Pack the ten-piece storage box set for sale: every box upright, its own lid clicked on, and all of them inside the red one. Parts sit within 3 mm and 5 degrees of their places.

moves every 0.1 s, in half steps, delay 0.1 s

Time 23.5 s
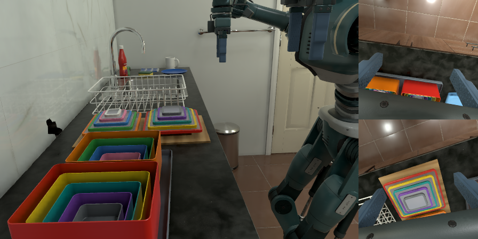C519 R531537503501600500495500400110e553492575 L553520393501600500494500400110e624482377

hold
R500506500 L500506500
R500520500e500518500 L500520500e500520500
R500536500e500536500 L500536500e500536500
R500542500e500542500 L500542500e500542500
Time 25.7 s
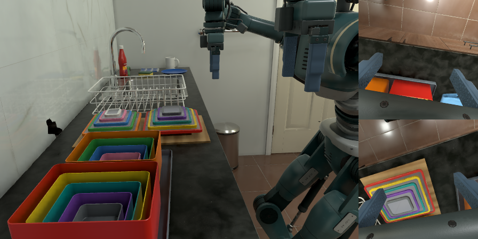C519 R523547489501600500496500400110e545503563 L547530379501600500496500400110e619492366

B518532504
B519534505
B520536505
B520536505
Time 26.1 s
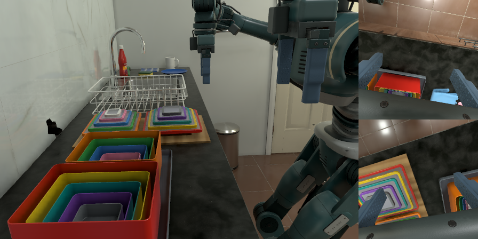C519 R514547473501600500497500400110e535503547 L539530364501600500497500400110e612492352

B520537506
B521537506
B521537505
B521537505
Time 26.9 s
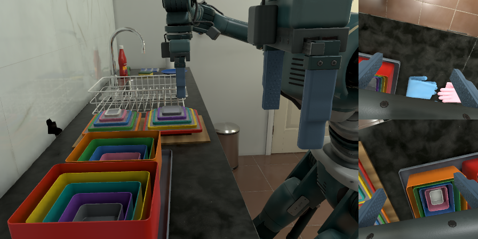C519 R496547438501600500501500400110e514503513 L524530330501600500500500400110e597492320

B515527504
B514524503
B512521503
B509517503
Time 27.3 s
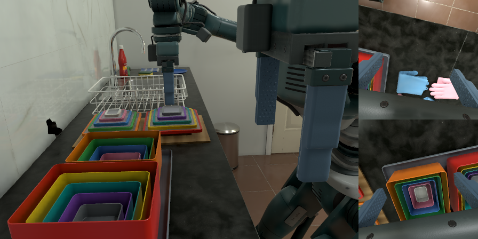C519 R489547425501600500502500400110e506503499 L519530317501600500501500400110e592492307

B507514502
B506510501
B504506501
hold
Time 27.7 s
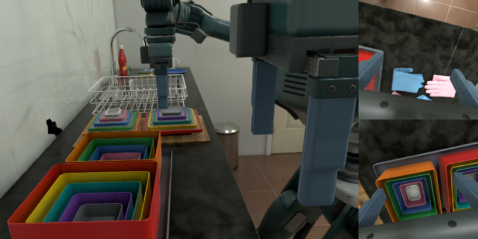C519 R486547419501600500502500400110e503503492 L517530311501600500502500400110e589492301

hold
hold
hold
hold
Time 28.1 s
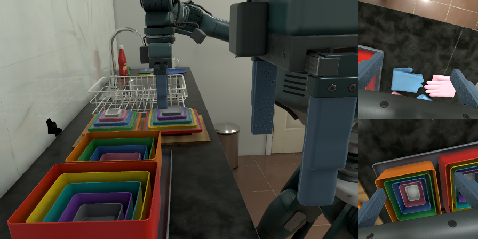C519 R486547419501600500502500400110e502503492 L517530311501600500502500400110e589492300

hold
hold
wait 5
R501502522500512500460
R501504550500524500460
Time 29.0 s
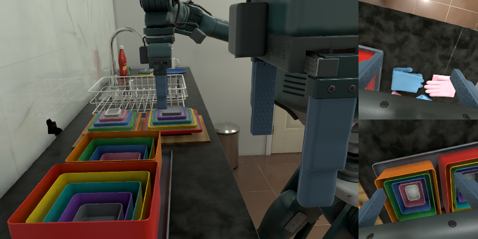C519 R486547419501600500501500400109e502503492 L517530311501600500502500400110e589492300

R499504578500536500460
R498506596500546500462
R499508604500552500500
R501508604500552500500
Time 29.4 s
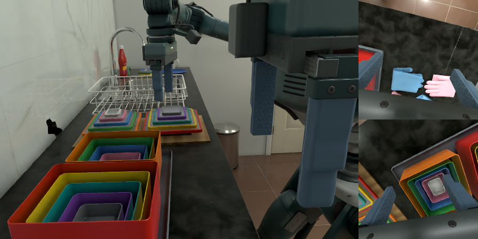C519 R486548437501600500471500404073e505504507 L517530311501600500502500400110e589492300

R501506604500552500500e544504589
R499506604500550500500e549504581
R499506602500550500500e553510578
R499508604502550498500e555512572
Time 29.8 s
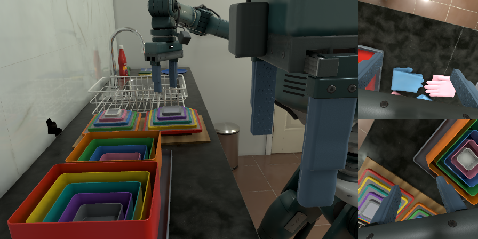C519 R486550460500600499437500423058e515505527 L517530311501600500502500400110e589492300

R499508604502550500500
R499508602500550500500
R501506604500552500500
R501506606500552500500
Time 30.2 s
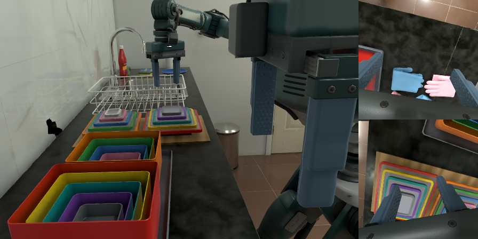C519 R486551484500600499412500453058e528509542 L517530311501600500502500400110e589492300

R499508602502550500500
R500508596502546498500
R499506578500538500500
R500504556500528500500
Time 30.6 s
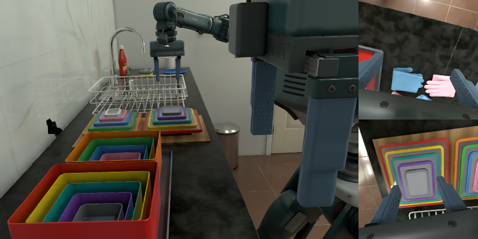C519 R485553505500600500401500488058e541514552 L517530311501600500502500400110e589492300

R500502530502514500500
hold
hold
hold
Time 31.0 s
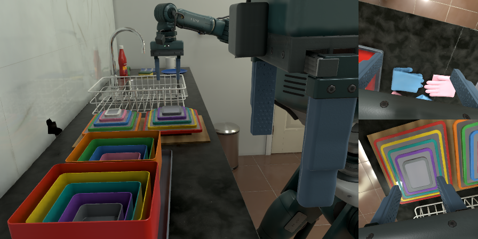C519 R485553511500600500400500498058e545516554 L517530311501600500502500400110e589492300

hold
L498502500
L494504502502502504500
L488508503504502506500
L482512503505502510500e502512494
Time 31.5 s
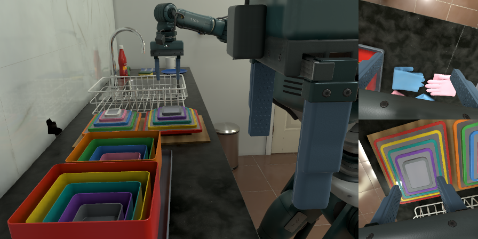C519 R485553511500600500400500498058e545516554 L516531311499600501501501400110e589493300

L476516504509504515500e504514494
R500500500 L469518508511506517500e503520492
L461522511511508521500e499528488
L453522515512508525500e499530488
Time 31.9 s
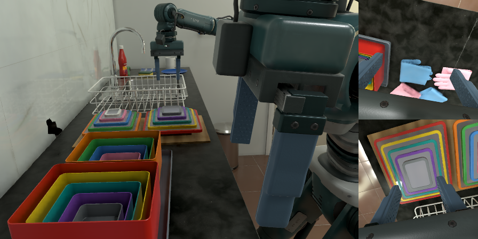C519 R485553511500600500400500498058e545516554 L510534312488599508497508400110e589496298

L449522519514510527500e497538486
L442520524516510531500e495542486
L436516532516512535500
L431512537516512537500
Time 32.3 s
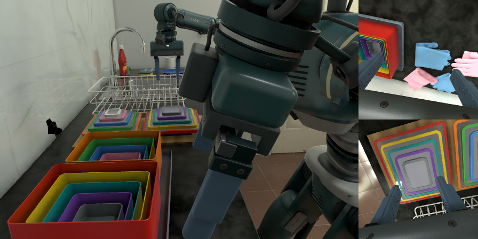C519 R485553511500600500400500498058e545516554 L498539317468592521487517402110e588504295

L425506545517514541500
L422498553519514543500e479548489
L420490563519516547500e471552490
L421478573517516549500e466548492
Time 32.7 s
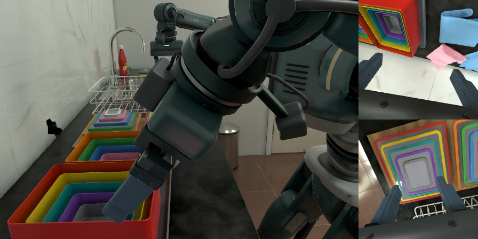C519 R485553511500600500400500498058e545516554 L481540328444574537470523408110e585514293

L425468579519516551500e460542493
L428456587518516553500
L433444596518516555500
Re500500498 L443434602516516557500e441534506
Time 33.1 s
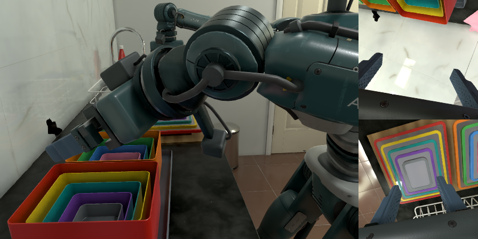C519 R485553511500600500400500498058e545516554 L465532347427542554450519416110e575525292

L453424607514516561500e433522510
Re502494500 L462412616512516567500e421518517
L475410627507516571500e414514522
L493404638501518576500e402502531
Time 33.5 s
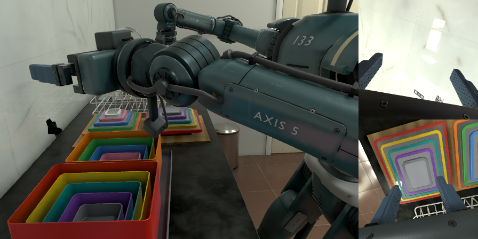C519 R485553511500600500400500498058e545515554 L455515372424500565435499424110e559531294

Re500498498 L514402653495520582500e395486545
L535410661486522587500e396470551
Re500504500 L557428660480522589500e404458562
L581450662476526591500e413446566
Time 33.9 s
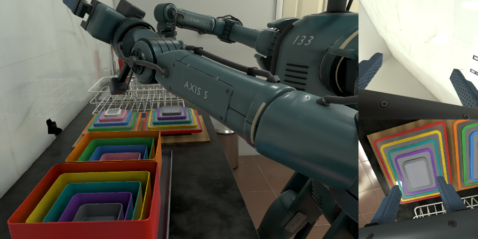C519 R485554511500600500400500498058e545515554 L460495406449463578439452438110e537528303

L596474655472528590500e425438571
L605502643468530588500e437436574
L606528627466530584500e451428575
L601554609464532582500e463426576
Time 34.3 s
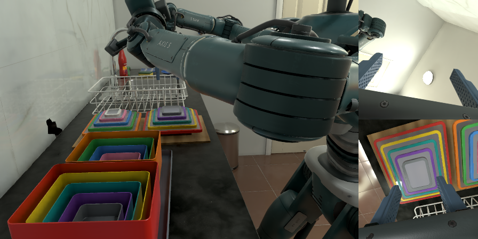C519 R485553511500600500400500498058e545515554 L481491439496463593476410463110e520516319

L592574590463534580500e473428574
L579590571461536578500e481430575
L563600550459536573500e491432574
L546608531457534569500e499434572
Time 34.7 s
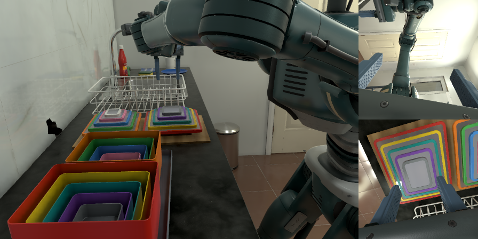C519 R485553511500600500400500498058e545515554 L500508457534500594529405490110e513500336

L527610512456534565500
L510606495454532561500
L493600480454530559500
L480588467454528555500
